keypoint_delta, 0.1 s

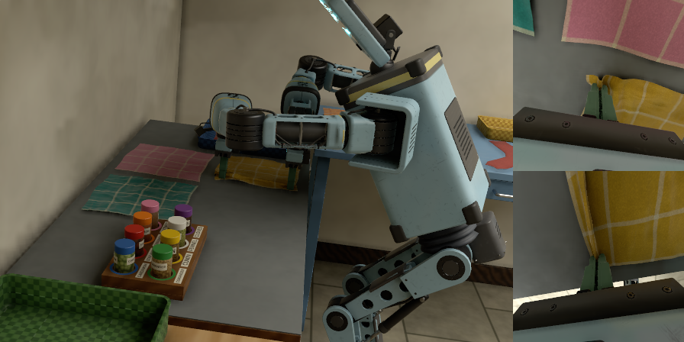R 178 707 1783, 0 100 -1, 9 1 100, 2. L -29 707 1819, -2 100 0, 11 1 99, 2. Base. Camera 720, 4 35 94, 99 -11 0

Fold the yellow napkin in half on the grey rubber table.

R500494501500500506499500497 L500494501500500504499500495 B500500500
